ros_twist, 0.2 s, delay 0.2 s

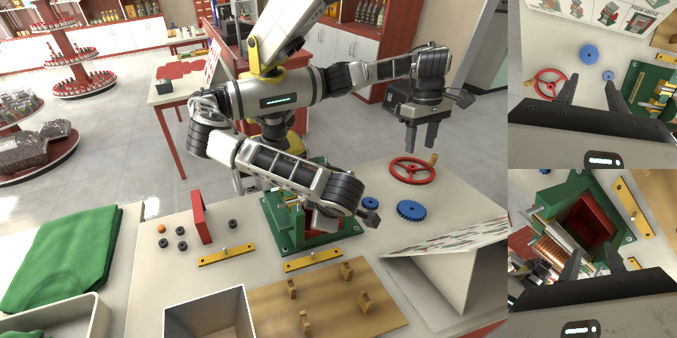R 428 1 171, -54 8 -84, 73 -44 -52, 44. L 344 327 233, 20 1 -98, 4 -100 0, 50. Base. Camera 809 -192 661, -77 10 -63, 21 97 -11

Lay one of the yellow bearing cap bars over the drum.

right_twist: {linear: {x: 0.038, y: -0.025, z: -0.089}, angular: {x: -0.53, y: -0.39, z: -0.28}}
right_gripper: {position: 0.044}
left_twist: {linear: {x: 0.000, y: 0.000, z: 0.000}, angular: {x: 0.00, y: 0.00, z: 0.00}}
left_gripper: {position: 0.050}
cmd_vel: {linear: {x: 0.000, y: 0.000}, angular: {z: 0.00}}
